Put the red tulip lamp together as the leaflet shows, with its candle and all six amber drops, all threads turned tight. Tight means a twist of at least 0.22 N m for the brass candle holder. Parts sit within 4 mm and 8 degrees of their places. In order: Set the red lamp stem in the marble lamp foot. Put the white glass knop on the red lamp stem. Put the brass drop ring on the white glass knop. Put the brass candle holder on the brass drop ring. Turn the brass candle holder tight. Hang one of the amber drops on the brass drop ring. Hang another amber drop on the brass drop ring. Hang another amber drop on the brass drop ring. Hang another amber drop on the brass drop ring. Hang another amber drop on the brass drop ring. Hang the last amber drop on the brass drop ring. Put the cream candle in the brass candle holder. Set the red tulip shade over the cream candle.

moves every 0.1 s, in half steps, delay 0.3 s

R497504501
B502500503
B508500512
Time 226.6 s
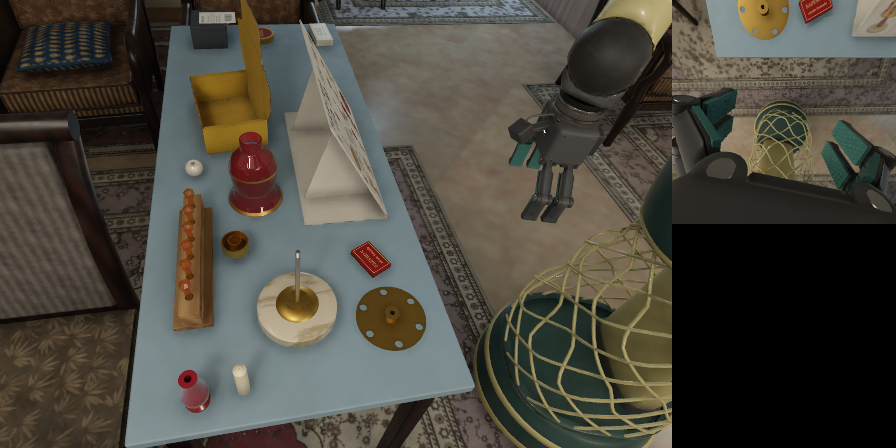C550 R587619375500600500509500600112e642482440

B515500525
R493506496 B521501538
R496504496 B528501549
R498502495 B533502558
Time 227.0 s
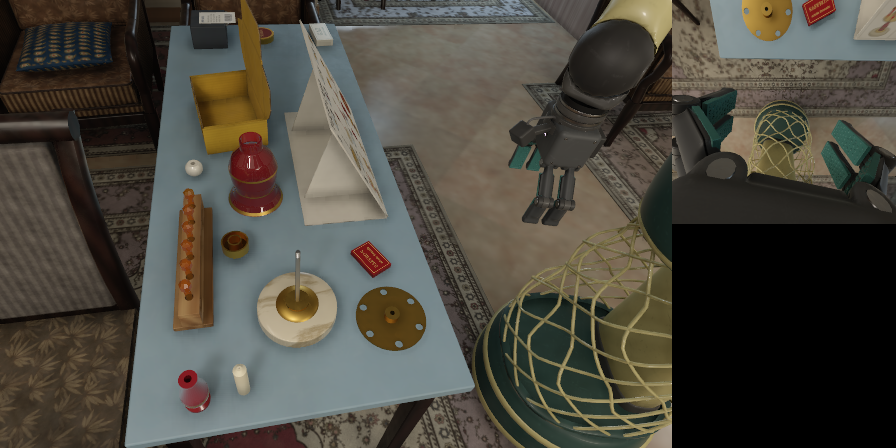C550 R586619372499600500507500600112e640482439

B538502567
B541503572
B544503576
B545504578
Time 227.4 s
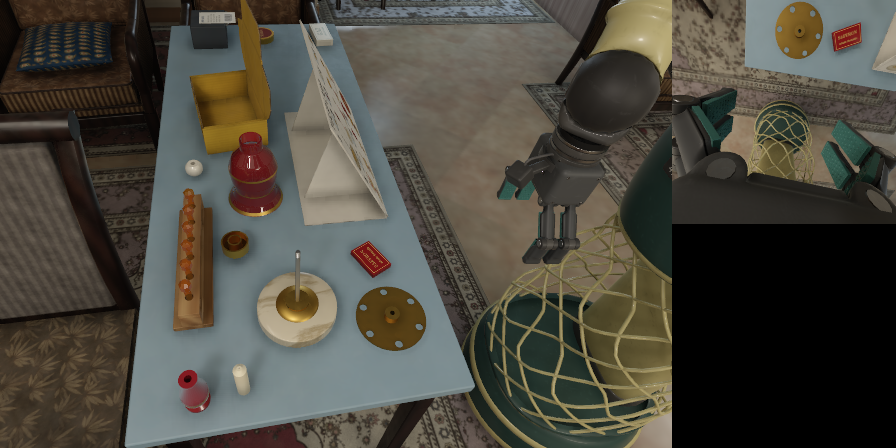C550 R579619352500600500491500600112e623482428

R497504496 B544503576
B542503571
B539503567
B535502559
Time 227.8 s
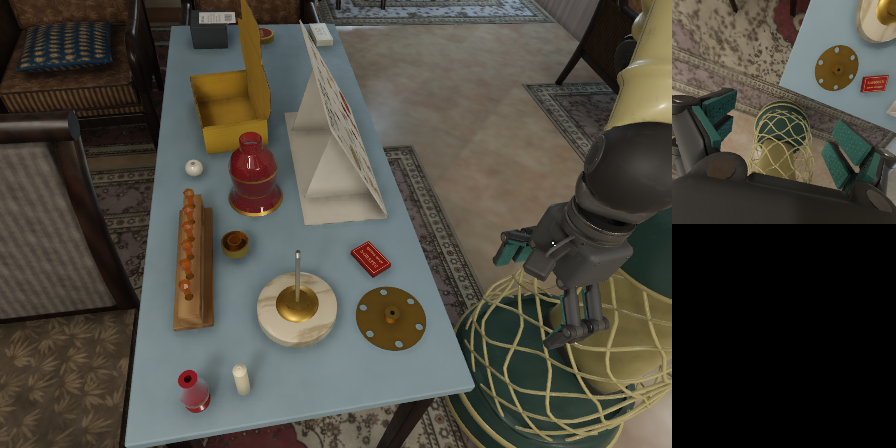C550 R574619320500600500468500595112e601482405

B529502549
B523501540
R499500502 B516501528
B510500517
